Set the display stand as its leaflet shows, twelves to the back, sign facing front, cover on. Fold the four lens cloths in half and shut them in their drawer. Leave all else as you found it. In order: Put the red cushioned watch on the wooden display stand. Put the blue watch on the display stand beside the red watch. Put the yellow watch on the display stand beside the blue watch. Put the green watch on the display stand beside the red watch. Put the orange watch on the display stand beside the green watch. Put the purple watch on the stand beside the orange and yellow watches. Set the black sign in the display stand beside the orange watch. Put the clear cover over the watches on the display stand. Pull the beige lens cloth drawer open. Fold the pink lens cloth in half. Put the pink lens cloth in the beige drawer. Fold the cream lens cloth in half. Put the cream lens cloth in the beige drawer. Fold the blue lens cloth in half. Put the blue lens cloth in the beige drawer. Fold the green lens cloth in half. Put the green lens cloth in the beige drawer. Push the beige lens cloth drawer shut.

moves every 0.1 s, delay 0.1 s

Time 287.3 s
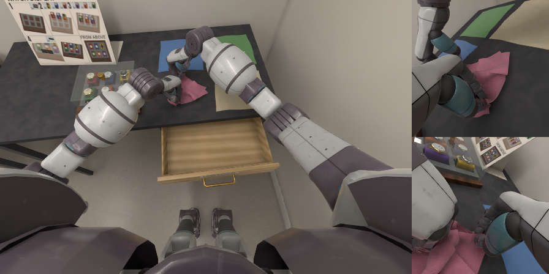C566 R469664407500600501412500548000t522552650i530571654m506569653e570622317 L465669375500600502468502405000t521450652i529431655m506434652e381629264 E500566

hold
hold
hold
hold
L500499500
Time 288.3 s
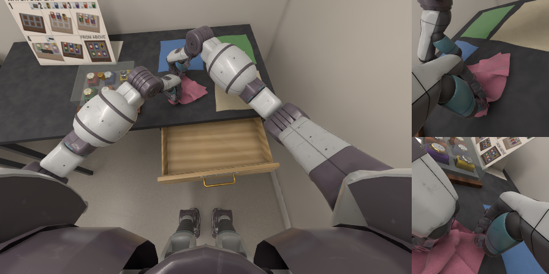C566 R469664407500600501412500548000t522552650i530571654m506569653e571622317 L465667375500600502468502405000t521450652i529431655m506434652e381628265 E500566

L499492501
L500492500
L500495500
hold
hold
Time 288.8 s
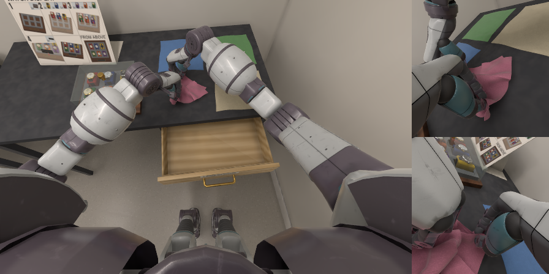C566 R469664407500600501412500548000t522552650i530571654m506569653e571622317 L465663375500600502468502405000t520450652i529431655m506434652e380627266 E500566

hold
Lt504478491
hold
hold
hold
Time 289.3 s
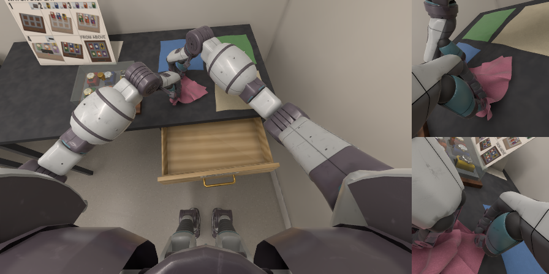C566 R469664407500600501412500548000t522552650i530571654m506569653e571622317 L465663375500600502468502405000t520450652i529432655m506434652e380627266 E500566

hold
hold
hold
hold
hold
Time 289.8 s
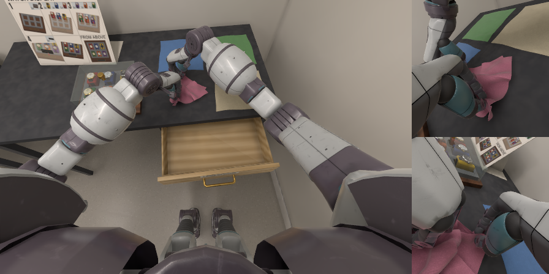C566 R469664407500600501412500548000t522552650i530571654m506569653e570622317 L465663375500600502468502405000t520450652i529432655m506434652e380627266 E500566

hold
hold
hold
hold
hold
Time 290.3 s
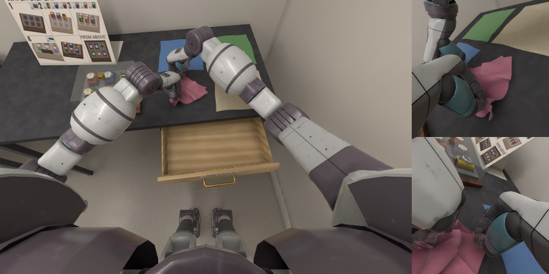C566 R469664407500600501412500548000t522552650i530571654m506569653e571622317 L465663375500600502468502405000t520450652i529432655m506434652e380627266 E500566

hold
hold
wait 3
R500499500 L500498500
R501496500 L500496500
R501491499 L499492500500501500500
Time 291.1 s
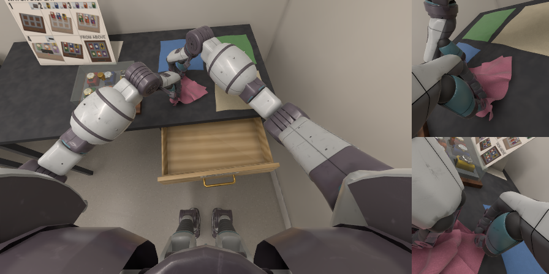C566 R469664407500600501412500548000t522552650i530571654m506569653e571622317 L465663375500600502468502405000t520450652i529432655m506434652e380627266 E500566

R501487499500501500500 L499488500
R501485498 L499486500499501500500
R502485498499501500500 L499485499499501500500e494492507
R501485499499501500500 L499485500
R501484499500502500500 L499485500500502500500
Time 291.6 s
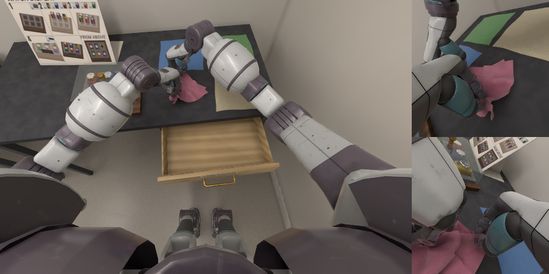C566 R469658406500600501413500549000t522552650i530571654m506569653e572621318 L465657375500600501467501406000t520450652i529432655m506434652e379625268 E500566

R502484498500502500500e506495503 L499485499
R503483497500502500500 L498483499499502500500
R505481496500504500500 L498482498499504500500
R508481493499506500500 L497481498500506500500
R510481492499507500500 L496480497500507500500
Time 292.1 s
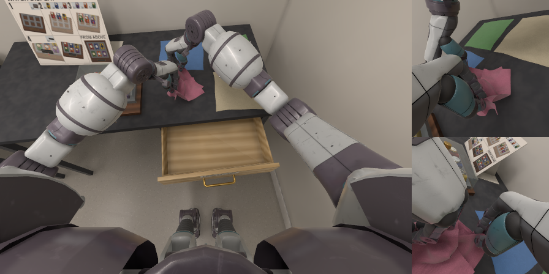C566 R471649405500600501415500553000t522552650i530571654m506569653e575620319 L464648375500600501463501407000t520450652i529432655m506434652e376621271 E500566

R510479492500507500500 L495479497499507500500
R510478492500507500500 L496480496499507500500
R510480492500506500500 L497482496499507500500
R506487496500504500500 L498487498
L499495500i500517493
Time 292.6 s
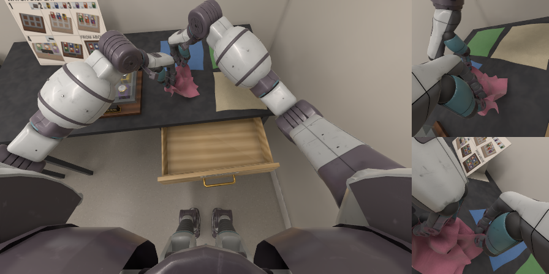C566 R476638401500600501422499563000t522552650i530571654m506569653e580620318 L462638373500600500452500412000t520450652i529432655m506434652e371615273 E500566

R499500500
hold
hold
hold
R504492495500503500500 L499492498500503500500
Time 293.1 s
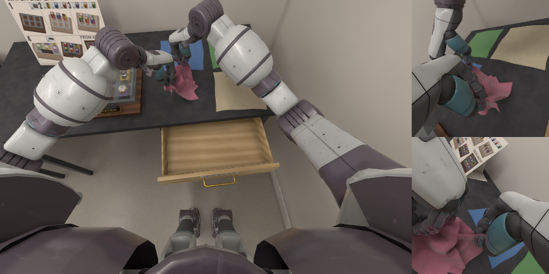C566 R477637401500600500423500564000t522552650i530571654m506569653e580620318 L462637373500600500451500413000t521449652i531432655m506434652e371614273 E500566

R508483491500506500500 L497484496500507500500
R511479486501508500500 L495479495500509500500
R511481482501510501500 L495482493500510500500
R511483479501511501500 L496483492500511500500
R510482479501510501500 L496482492500512500500
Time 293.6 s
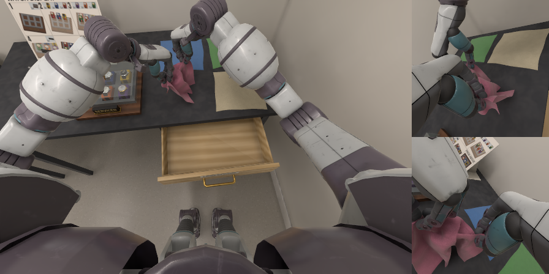C566 R480630396499600502431498572000t522552650i530571654m506569653e584621316 L461630371500600500441500419000t521449652i531432655m506434652e367609274 E500566

R510481479501510500500 L496482493500512500500
R510482478500510500500 L496483493499512500500
R510483478500511501500 L496483492499512500500
R509484479501511501500 L496483492500511500500
R508486478501510500500 L497487491500511500500
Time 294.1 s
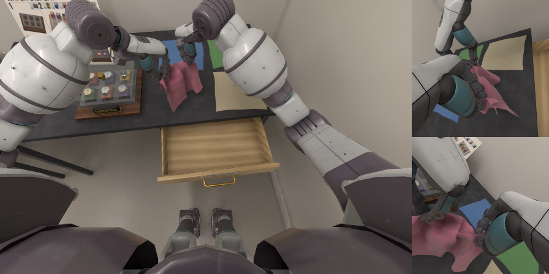C566 R486620384497600504446495584000t522552650i530571654m506569653e587624311 L459620367500600500425500434000t521449652i531432655m506434652e362602275 E500566

R506489477501509500500 L498490491499512500500
R505491478501509500500 L498491492499512500500
R505493478501509500500i499486495 L499492492499512500500
R505493478501510500500 L499493492499512500500
R504494477501510500500 L499493491499511500500
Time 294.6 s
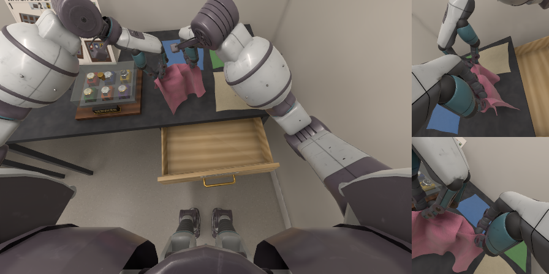C566 R490615373497600507461492592000t522552650i530571654m506568653e588628307 L458615362500600500413500451000t520449652i531432655m506434652e360598276 E500566

R504493477501509500500t502518493m500496498 L498493491500511500500
R503494479501508499500e497502498 L499493492500511500500
R502496485501506499500e498501500 L499495495500508500500
R501497492i500485494m501496498 L500498497499504500500
R501500497499502500500 L500501499
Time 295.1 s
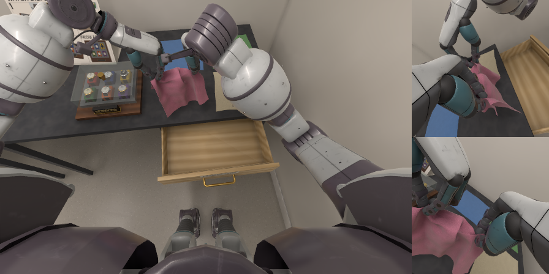C566 R492611363497599511476489596000t522553651i529571654m506568652e587630305 L457611358500600501405500469000t520449652i531432655m506434652e359596277 E500566

hold
R500500500500500499500t502518493
hold
hold
hold
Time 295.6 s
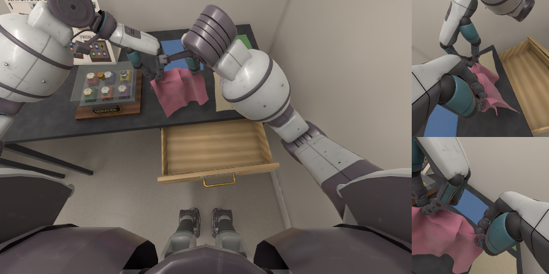C566 R493611362498599511477489597000t522553651i529571654m506568652e586630305 L457611357500600500405500470000t520449652i531432655m506434652e360596277 E500566

Rm500495498
hold
R500502500 L500501499
R500504499 L500504499500501500500
R501509499499501500500 L499509498500502500500
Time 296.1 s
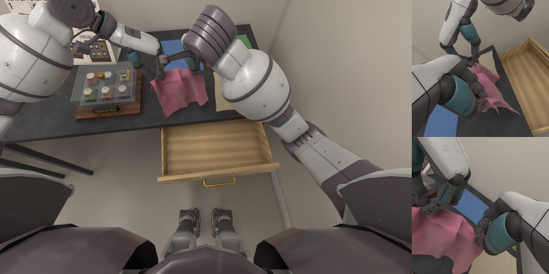C566 R493611362498599510477489597000t522553651i529571654m506568653e586630305 L457611357500600500405500470000t520449652i531432655m506434652e360596277 E500566

R501512499498502500500 L499512497500502500500
R501513499498502500500 L499513496500502500500
R500513499 L499513497500502500500
R501514501499501500500 L499514498500502500500
R501516504498501500500 L499515501500502500500
